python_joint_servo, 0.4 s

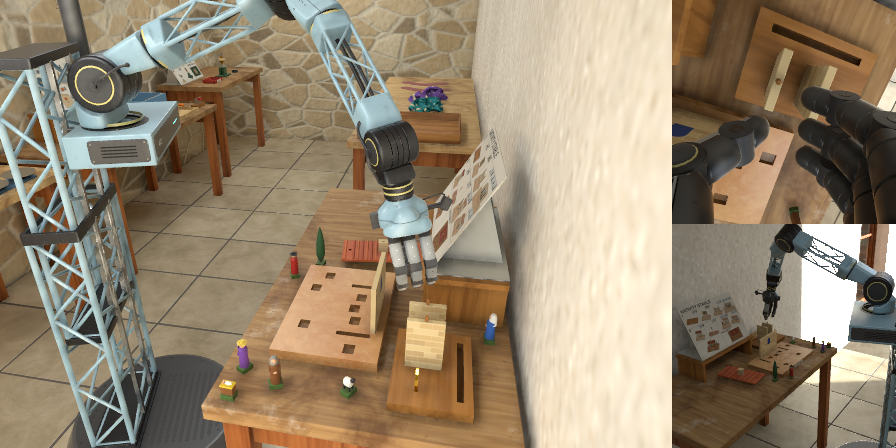R joints 7 62 -42 88 62 42 16, 735 -437 226, 18 -9 -98, -3 -100 8, 25, tips 0 -25 176, 30 23 179, 0 23 178, -30 23 178. Torso joints 747. Camera 484 -1308 789, 9 89 -45, 99 -11 -2
arm.servo_j([0.123, 1.082, -0.724, 1.535, 1.074, 0.726, 0.284])
arm.gripper.move(0.025)
arm.move_thumb(0.000, -0.025, 0.176)
arm.move_index(0.030, 0.023, 0.179)
arm.move_middle(0.000, 0.023, 0.178)
arm.move_ring(-0.030, 0.023, 0.178)
torso.move(0.747)

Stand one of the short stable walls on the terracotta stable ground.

arm.servo_j([0.146, 1.170, -0.769, 1.465, 1.180, 0.686, 0.521])
arm.gripper.move(0.024)
arm.move_index(0.030, 0.023, 0.178)
torso.move(0.748)
